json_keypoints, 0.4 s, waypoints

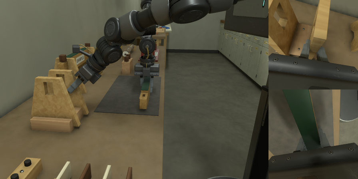R 483 -153 28, 0 0 -100, -97 24 0, 30. L 792 17 110, 69 -16 -71, -24 -97 0, 20. Camera 642 810 395, -10 -93 -35, -99 10 0
{"right": {"points": [483.2, -153.4, 147.6, 507.4, -159.0, 27.6, 458.9, -147.2, 27.6]}, "left": {"points": [709.1, 37.1, 195.2, 787.0, -1.9, 110.2, 796.3, 36.6, 110.4]}}

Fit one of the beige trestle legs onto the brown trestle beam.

{"right": {"points": [491.3, -162.0, 198.7, 501.0, -164.0, 78.7, 481.5, -159.3, 78.7]}, "left": {"points": [690.9, 38.1, 236.5, 771.0, 8.2, 151.8, 775.8, 27.7, 151.8]}}
